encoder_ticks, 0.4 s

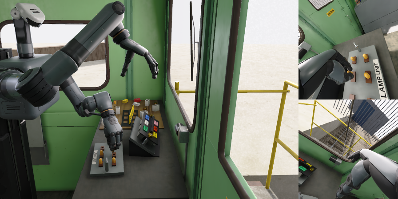R joints 80 65 -35 95 -108 100 -139, 562 -152 429, 0 0 -100, 100 0 0, 96, tips 17 -13 122, 29 106 123, 6 107 125, -18 107 121. L joints 20 19 -51 123 19 -81 17, 430 -65 68, 0 0 -100, -65 76 0, 4, tips 17 -35 124, 24 -56 124, 6 -56 124, -14 -43 56. Torso joints 686. Base. Camera 655 -1095 639, -5 95 -31, 100 6 1
2960,2784,1655,3126,821,3182,464,96,17,-13,122,29,106,123,6,107,125,-18,107,121,2274,2266,1470,3449,2265,1122,2247,4,17,-35,124,24,-56,124,6,-56,124,-14,-43,56,686,0,0,2048

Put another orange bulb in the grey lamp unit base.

2961,2784,1655,3126,821,3182,464,96,17,-13,122,29,106,124,6,107,125,-18,107,121,2264,2274,1470,3452,2257,1141,2242,0,17,-43,122,24,-53,123,6,-50,121,-13,-43,56,686,0,0,2048
